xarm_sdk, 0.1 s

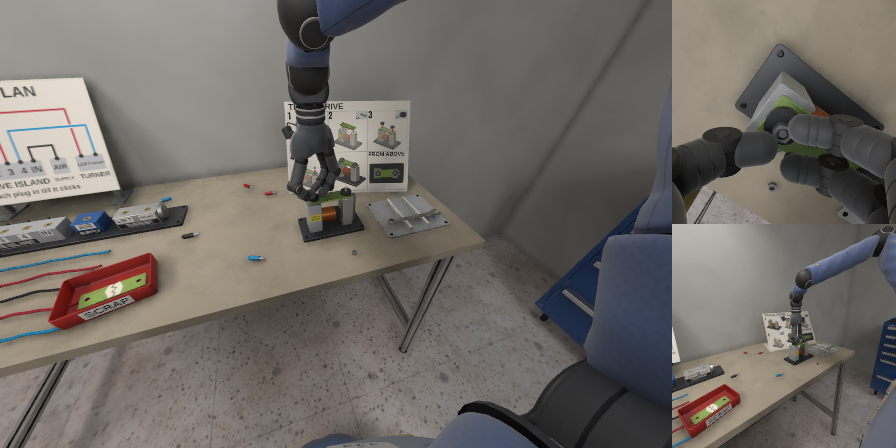R 625 -93 121, 0 1 -100, 60 -80 -1, 4, tips 0 -16 159, 15 12 161, -15 8 160. Base. Head -14 40. Camera 137 -25 433, 74 -18 -65, -24 -97 0
arm.set_servo_cartesian([624.5, -92.8, 120.6, -179.7, -0.1, 36.6])
arm.set_gripper_position(22)
arm.move_thumb(0.0, -16.1, 159.0)
arm.move_index(15.2, 12.3, 160.6)
arm.move_middle(-15.2, 8.4, 159.8)
base.move(0.0, 0.0, 0.0)
head.move(-14.1, 39.9)

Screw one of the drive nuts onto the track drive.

arm.set_servo_cartesian([623.9, -92.2, 121.4, -180.0, -0.4, 33.6])
arm.set_gripper_position(0)
arm.move_thumb(0.0, -12.1, 157.0)
arm.move_index(15.2, 10.6, 159.3)
arm.move_middle(-15.2, 8.9, 159.2)
